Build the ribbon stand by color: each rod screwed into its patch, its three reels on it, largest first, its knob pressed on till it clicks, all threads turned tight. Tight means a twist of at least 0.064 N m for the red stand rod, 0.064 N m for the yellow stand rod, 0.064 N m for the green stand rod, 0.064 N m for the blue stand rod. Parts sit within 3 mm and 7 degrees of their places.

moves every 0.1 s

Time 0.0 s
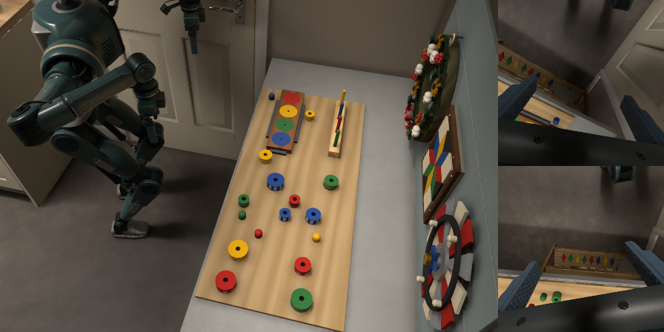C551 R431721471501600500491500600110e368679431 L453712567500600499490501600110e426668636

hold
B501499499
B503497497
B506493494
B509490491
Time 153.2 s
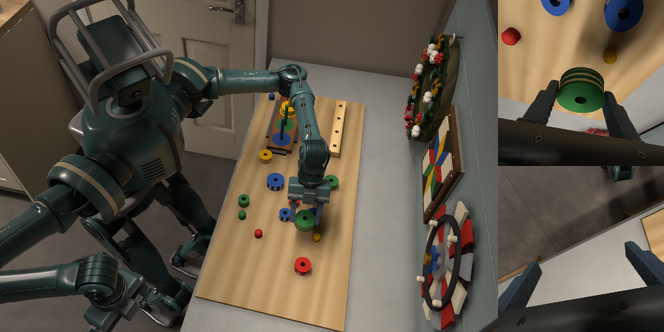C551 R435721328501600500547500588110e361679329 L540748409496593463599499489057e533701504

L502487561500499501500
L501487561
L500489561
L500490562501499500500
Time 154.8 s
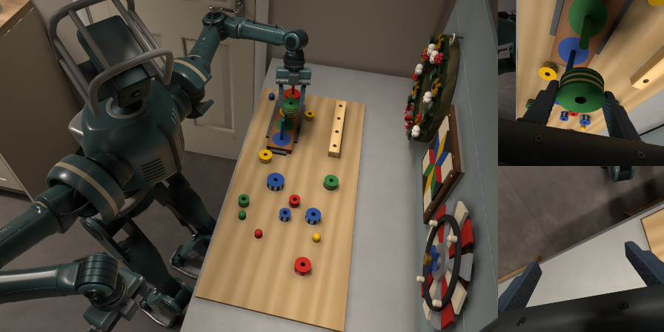C551 R435721328501600500547500588110e361679329 L536737513498593462600500495057e472698569

L496507527
L498506514
hold
hold
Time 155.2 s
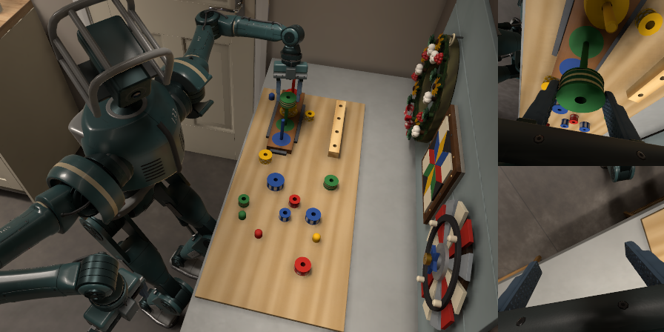C551 R435721328501600500547500588110e361679329 L535739521498593463600500494057e467698570

L500500500
hold
hold
L500502500
L500505500
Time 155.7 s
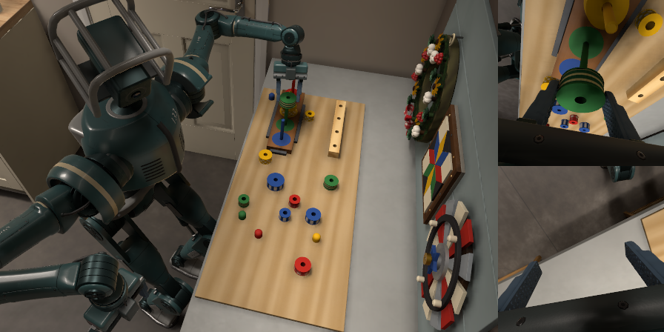C551 R435721328501600500547500588110e361679329 L535740521498593463600500495057e467698570

L499508500
L499511500
L500515500
L500522500e499503501
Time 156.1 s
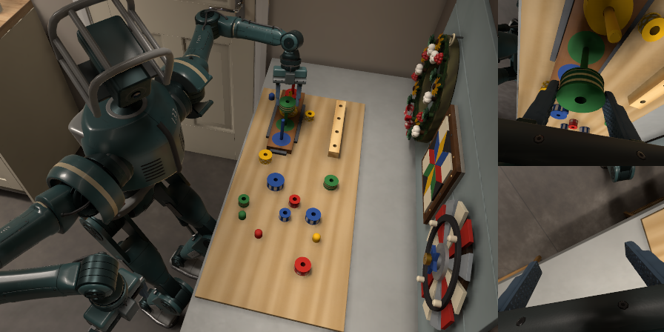C551 R435721328501600500547500588110e361679329 L535745521498593463600500495057e467697570

L500531500e499503501
L500536500e500502501
L499538501
L499534501
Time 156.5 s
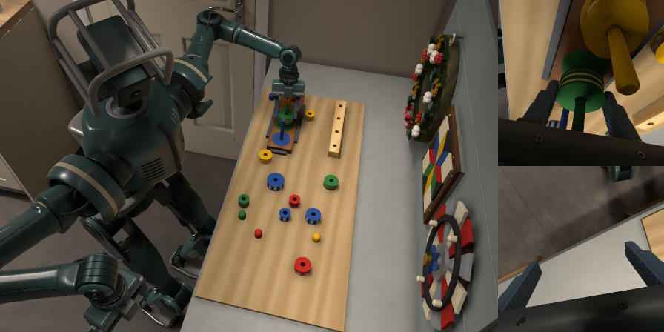C551 R435721328501600500547500588110e361679329 L534761521498593463600500494057e467698570

L500525501
L500515500
hold
hold
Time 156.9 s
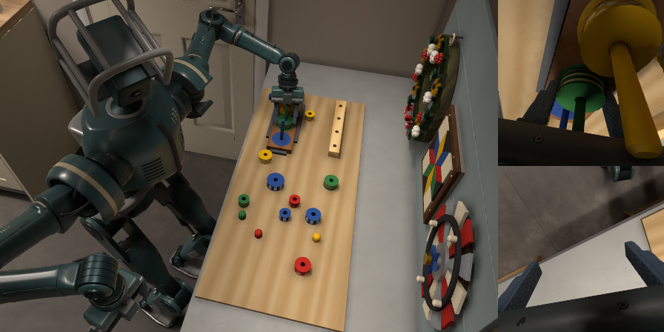C551 R435721328501600500547500588110e361679329 L535766521498593463600500495057e468698569

L500500500500500500511
hold
hold
hold
L500499500
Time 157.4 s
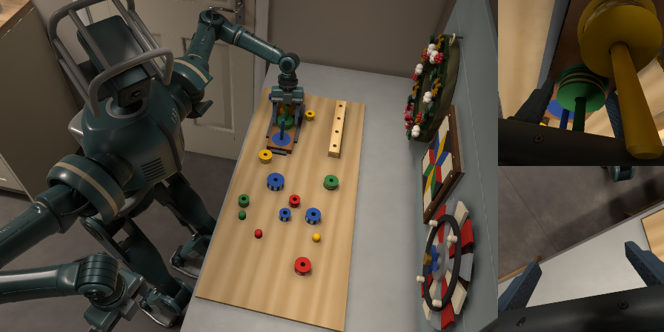C551 R435721328501600500547500588110e361679329 L535766521498593463600500495068e468698569

L500494500
L500487498500500500503
L499482492
L497481484501500500500
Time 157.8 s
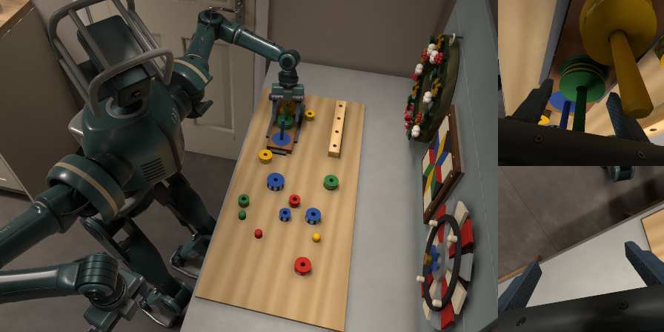C551 R435721328501600500547500588110e361679329 L534761520498593463600500495071e468698570

L494485469504500500500
L492490454507500500500
L490495446510500500500
L489499443511500500500
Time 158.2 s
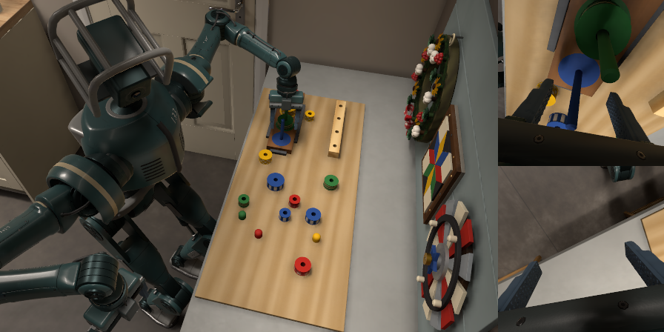C551 R435721328501600500547500588110e361679329 L531757503498596472600500495071e477697568

L489502443511500499500
L489504443511500499500
L489505443511499499500
L489506444511499500500e566508450
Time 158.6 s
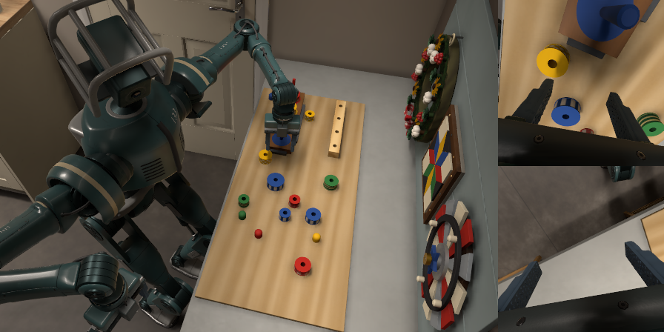C551 R435721328501600500547500588110e361679329 L527758482500599487600500494071e502700555

L490506448509500500500e557504445
L492506454507500499500
L493505466504500499500
L496503480502500500500
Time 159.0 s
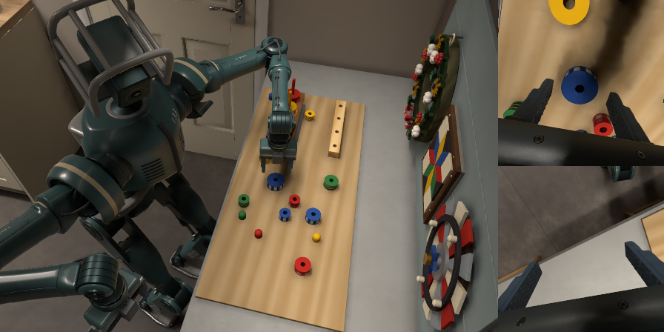C551 R435721328501600500547500588110e361679329 L523761460500600499600500495071e522702534

L498502491
L499501497
hold
hold
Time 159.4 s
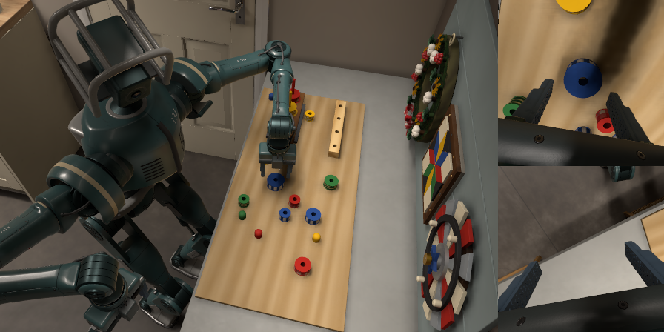C551 R435721328501600500547500588110e361679329 L523761457500600500600500495071e523702531

L502509502
L503518503
L502523502
L501521501
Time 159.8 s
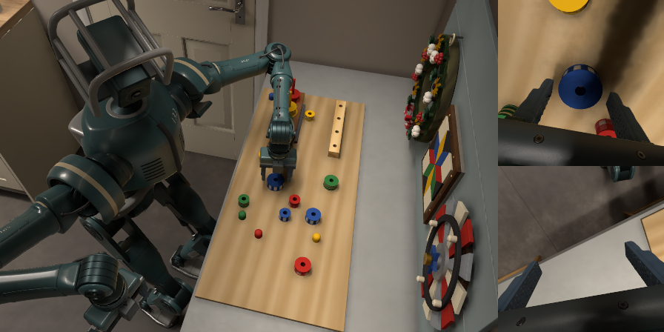C551 R435721328501600500547500588110e361679329 L523769457500600500600500495071e523704532

L500513500
hold
hold
hold
L500500500500500500460
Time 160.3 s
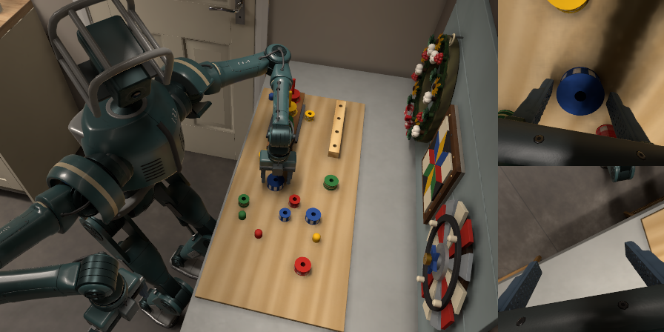C551 R435721328501600500547500588110e361679329 L523771458500600500600500495070e523706532

L500500500500500500460
L500500500500500500460
L500500500500500500460
L500500500500500500490
L500500500500500500490
L500496500500500500490
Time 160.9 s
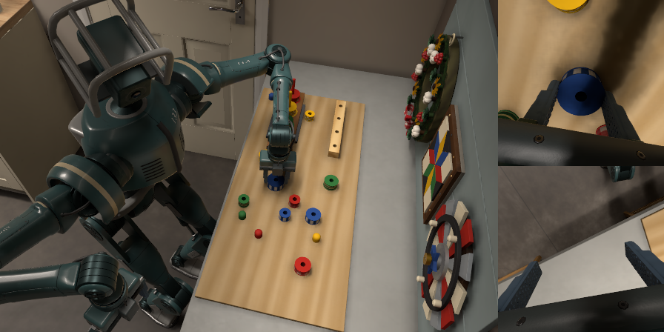C551 R435721328501600500547500588110e361679329 L523771458500600500600500495055e523706532

L500490500
L501480505
L502469514
L504460524
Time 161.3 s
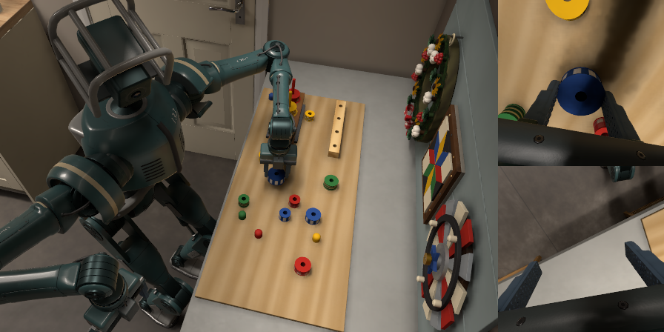C551 R435721328501600500547500588110e361679329 L524765459500600500600500495055e521703535

L505458533
L507459540
L507462544
L508465548
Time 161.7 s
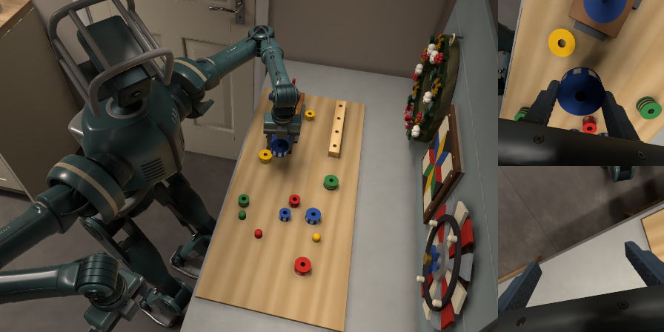C551 R435721328501600500547500588110e361679329 L526745476500600500600500495055e510698549

L508471551
L508480551
L508490548
L506499538
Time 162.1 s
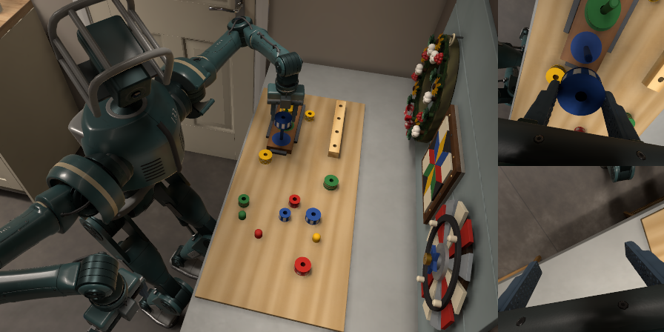C551 R435721328501600500547500588110e361679329 L529736498500600500600500495055e493698561

L504506524
L502508511
hold
hold
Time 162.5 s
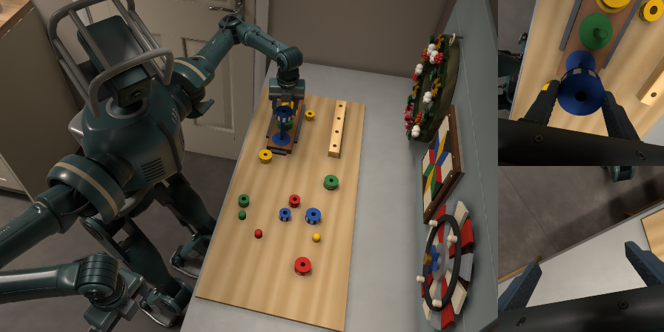C551 R435721328501600500547500588110e361679329 L530738504500600500600500495055e488698564

hold
L500502499
L500504500
L500506500
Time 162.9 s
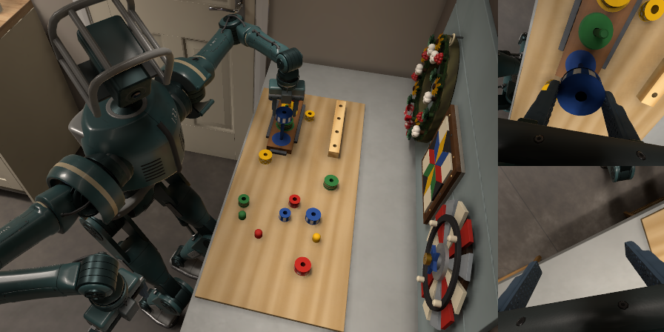C551 R435721328501600500547500588110e361679329 L530739504500600500600500495055e488698564

L500509500
L500513500
L500518500
Re499500500 L499527500e497504501
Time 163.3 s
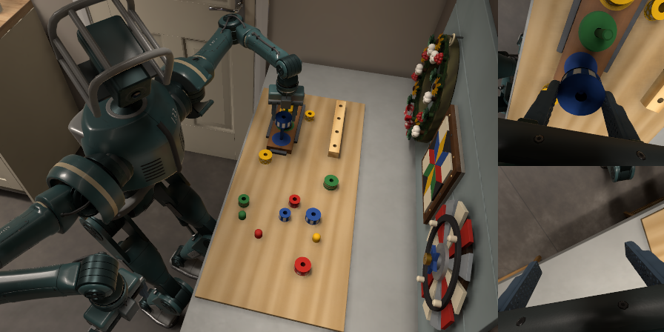C551 R435721328501600500547500588110e361679329 L530746504500600501600500495055e487698564

L500534500
L500537500
L499537500
L499530500
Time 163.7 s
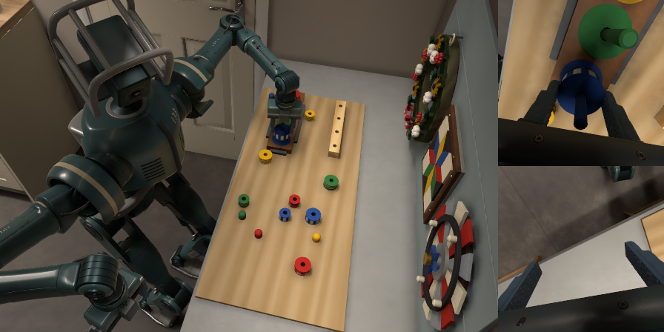C551 R435721328501600500547500588110e361679329 L530762504500600501600500495055e487699564

L500521500
L500510500
hold
hold
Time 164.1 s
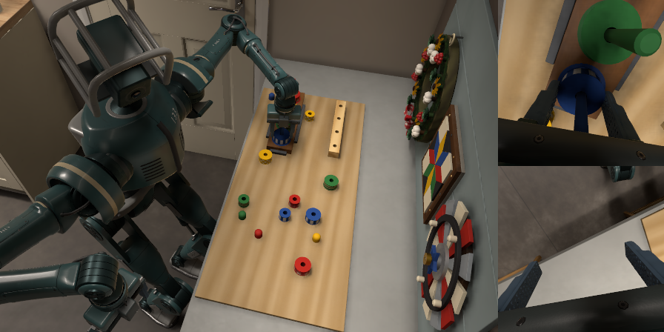C551 R435721328501600500547500588110e361679329 L530765504500600500600500495055e487699564

L500500500499500500513
hold
L500500500500500500500
hold
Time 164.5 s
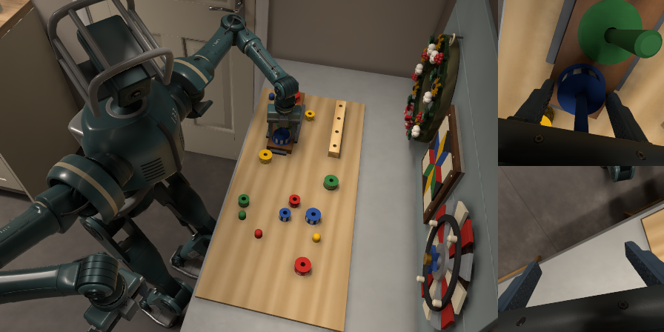C551 R435721328501600500547500588110e361679329 L530765504500600500600500495068e487699564

L500496500
L500490500
L501486494500500500492
L501485484
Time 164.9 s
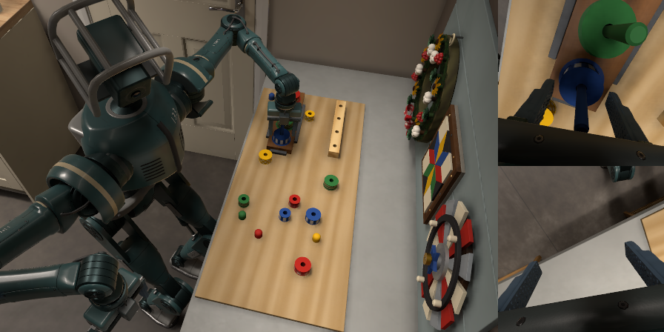C551 R435721328501600500547500588110e361679329 L530761502500600500600500495064e487699564

L503486469
L503490454
L504493444
L504496440
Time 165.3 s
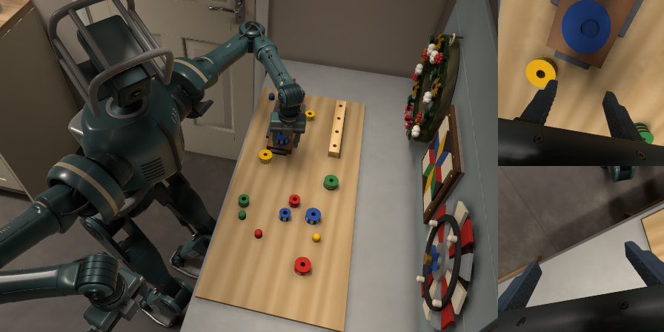C551 R435721328501600500547500588110e361679329 L532757486500600500600500495060e503699555

L504498438e550500453
L504500439e544498449
L504500439e539498446
L504501438
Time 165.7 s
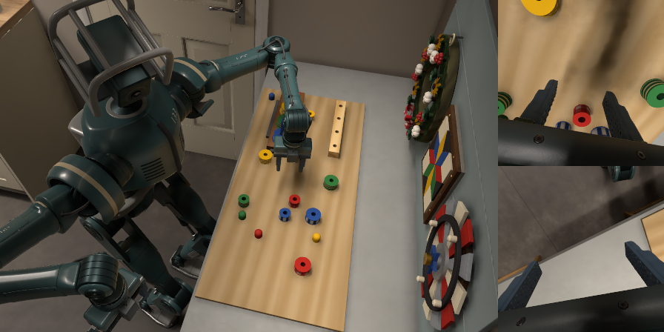C551 R435721328501600500547500588110e361679329 L534757456499600500600501495060e523699533

L504501438
L504501438500500499500
L504502439
L504503438
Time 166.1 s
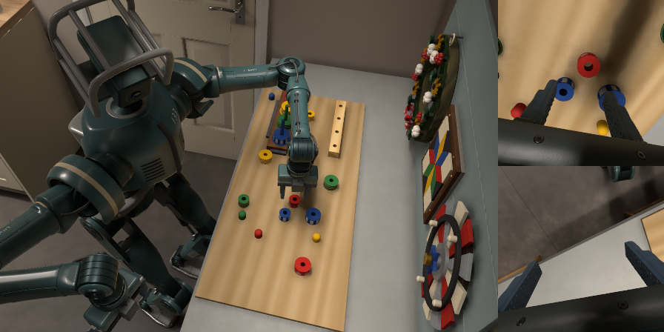C551 R435721328501600500547500588110e361679329 L536757429500600501600500495060e533700507

L505504438e505501441
L505504439e500499440
Re500498501 L505504439
L505505439
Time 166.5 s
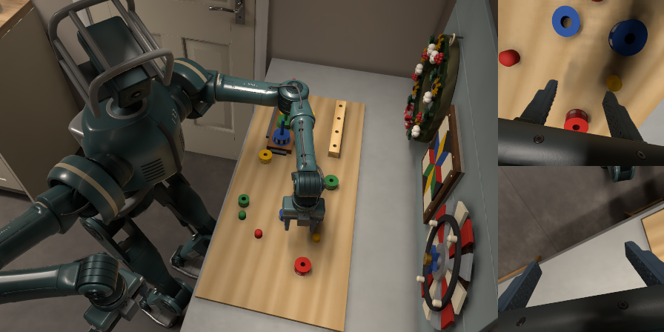C551 R435721328501600500548500588110e361679329 L537759403499600501600501495060e533700480

L505504442
L504505445499500499500
L504504457
L503503471
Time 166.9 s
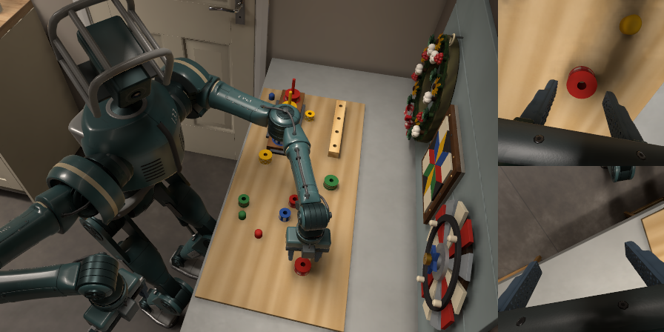C551 R435721328501600500547500588110e361679329 L539761382499600501600501496060e525702457

L503501485
L502501495
hold
hold
